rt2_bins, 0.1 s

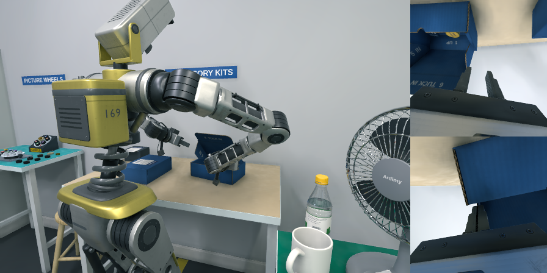R 502 -177 100, 98 -2 -22, 1 100 -1, 2. L 463 78 170, 88 -15 -45, 24 96 16, 33. Base. Camera -439 -567 415, 85 49 -19, 50 -87 -1

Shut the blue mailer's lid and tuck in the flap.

0 128 128 128 128 128 128 255 132 131 137 137 134 119 166 128 128 128
